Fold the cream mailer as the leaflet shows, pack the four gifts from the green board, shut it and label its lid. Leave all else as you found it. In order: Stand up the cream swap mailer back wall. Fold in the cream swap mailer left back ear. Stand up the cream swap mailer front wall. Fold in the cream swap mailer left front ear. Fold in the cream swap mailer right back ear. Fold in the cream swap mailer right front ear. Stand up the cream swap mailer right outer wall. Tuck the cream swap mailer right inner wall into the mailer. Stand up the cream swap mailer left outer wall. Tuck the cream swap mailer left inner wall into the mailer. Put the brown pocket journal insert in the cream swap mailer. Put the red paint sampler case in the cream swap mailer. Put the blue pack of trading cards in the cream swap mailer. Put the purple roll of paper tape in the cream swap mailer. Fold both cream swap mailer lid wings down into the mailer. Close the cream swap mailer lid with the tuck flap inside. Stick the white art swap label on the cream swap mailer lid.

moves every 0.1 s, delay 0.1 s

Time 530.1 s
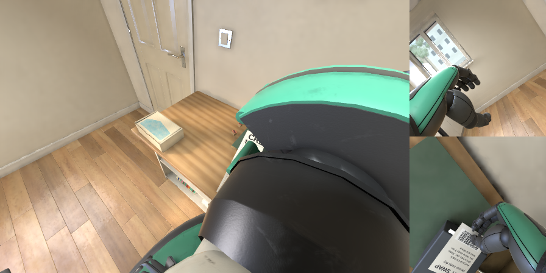C548 R618627366471576442534565568001t515539624i524555625m506554625r491540562l479539556e599535306 L363611257454576545554565446061t515491624i521415625m504415626r488414621l472412610e431582143 E448547

R500501500t501511496r500500497l500500498
Rr499500497l500500498
R500497499
R499491497r500501498l500501498
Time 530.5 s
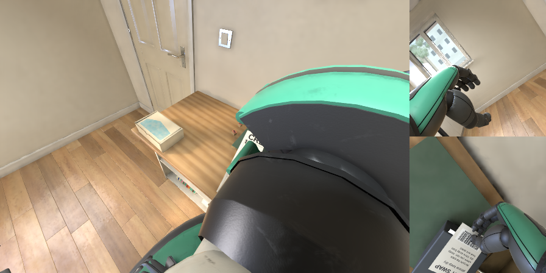C548 R618626366471576442534564568000t515540624i523554625m506554625r490540559l479539554e600535306 L363611256454576545554565446061t515491624i521415625m504415626r488414621l472412610e431582143 E448547

R497484493
R495479489
R494475487r499501499l500501499
R493473487
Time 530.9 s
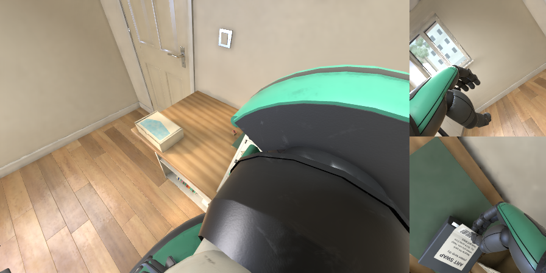C548 R616617362471577443534564569000t515541623i523553624m506553625r490541557l478541552e602529300 L363611256454576545554565446061t515491624i521415625m504415626r488414621l472412610e431582143 E448547

R493472487
R493472487i500497499r500501499l500501499
R494469491
R494466495500499501500
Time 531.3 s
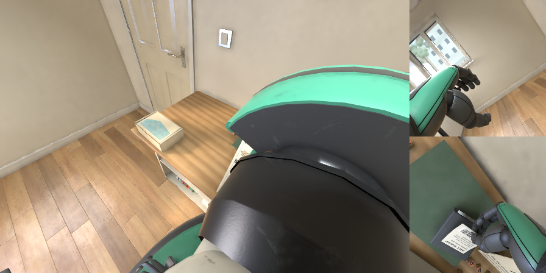C548 R614605357472577443534564569000t515541623i523553624m506553625r490542556l478542551e604521292 L363611256454576545554565446061t515491624i521415625m504415626r488414621l472412610e431582143 E448547

R484470501499491501500r500502499
R468481508499480500500
R455491514498471500500
R449495517498467500500
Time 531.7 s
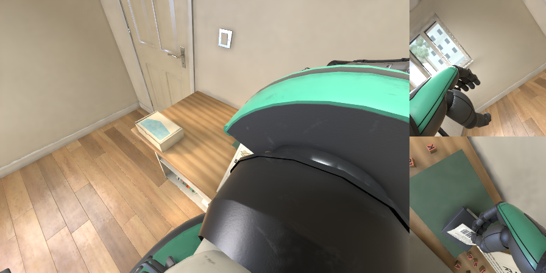C548 R601598360490576436513565575000t515541623i523553624m506553625r490543556l478542551e603517292 L363611257454576545554565446061t515491624i521415625m504415626r488414621l472412610e431582143 E448547

R448496517498466501500
R448496515498466501500
R449496514498466500500t500508497
R448497512498466500500
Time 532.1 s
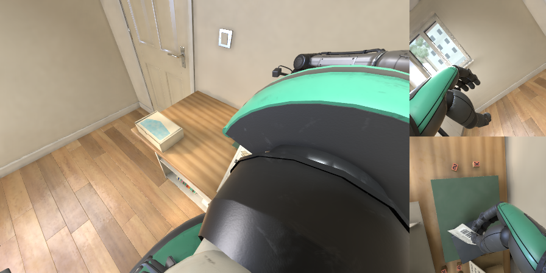C548 R582596366521575437477567571000t515541623i523553624m506553625r490543556l478542551e600518302 L363611256454576545554565446061t515491624i521415625m504415626r488414621l472412610e431582143 E448547

R447497511499467500500
R447498509499467500500
R447499508499467500500e487512526
R447499506499466500500
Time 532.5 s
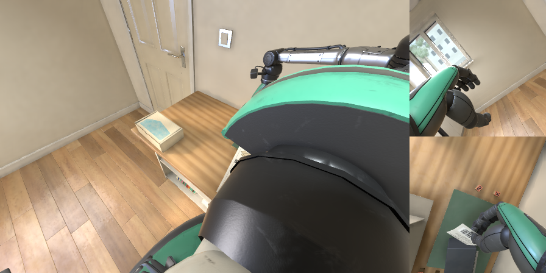C548 R561595371548574452448568552000t515541623i523553624m506553625r490543556l478542551e595521312 L363611256454576545554564446061t515491624i521415625m504415626r488414621l472412610e431582143 E448547

R447499504499466500500
R448500503499466499500
R447501502499467499500
R447501501499467499500
